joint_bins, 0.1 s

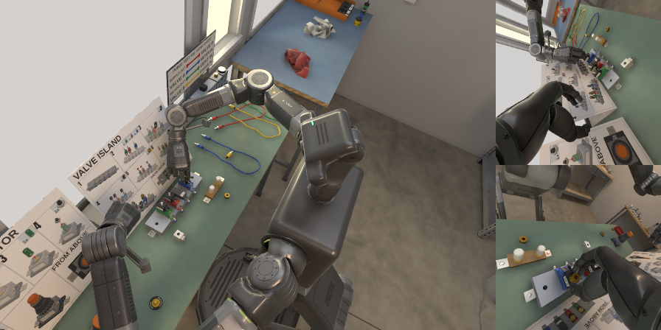R joints 93 28 -104 81 131 -71 -87, 440 -69 102, -1 -1 -100, -62 78 0, 22, tips 15 28 124, 24 65 125, 7 65 125, -10 40 65, -22 39 59. L joints 61 69 -46 116 97 -64 -56, 449 239 218, 46 1 -89, -2 100 0, 50, tips 15 -15 124, 24 -79 126, 6 -79 125, -10 -40 66, -22 -39 59. Torso joints 290. Base. Camera 92 487 1065, 14 -59 -79, -89 -43 17

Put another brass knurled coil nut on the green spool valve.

128 115 126 115 123 105 95 58 128 128 128 128 128 128 128 128 128 128 128 128 128 128 128 127 128 128 128 128 129 128 131 128 128 128 128 128 128 128 128 128 128 128 128 128 128 128 129 128 128 128
